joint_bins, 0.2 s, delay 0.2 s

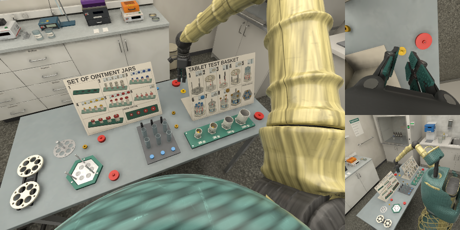R joints 123 25 17 85 -40 -47 -41, 841 -346 994, -1 0 -100, 85 -52 -1, 28. Torso joints 759. Base. Head -20 51. Camera 122 -27 1602, 59 -21 -78, -34 -94 0

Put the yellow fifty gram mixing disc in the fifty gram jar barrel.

123 127 128 126 129 132 130 63 128 128 128 128 128 128
